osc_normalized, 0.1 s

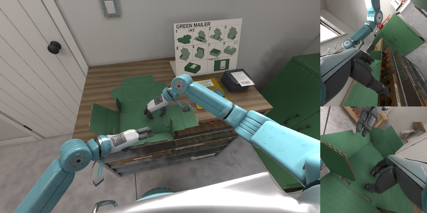R 471 -62 18, 11 0 -99, 0 100 0, 33, tips 16 21 124, 21 67 125, 4 70 125. L 338 25 56, 27 -35 -89, -23 88 -42, 92, tips 18 8 124, 21 -99 126, 4 -99 126. Base. Camera 122 -14 546, 60 -12 -79, -20 -98 0

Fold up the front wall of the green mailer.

[0.000, 0.000, 0.000, 0.000, 0.000, 0.000, 0.33, 0.000, 0.000, 0.000, 0.000, 0.000, 0.000, 0.000, 0.000, 0.000, 0.064, 0.005, 0.001, 0.088, 0.079, 0.136, -0.58, 0.000, 0.000, 0.000, 0.000, 0.000, 0.000, 0.000, 0.000, 0.000, 0.000, 0.000, 0.000]
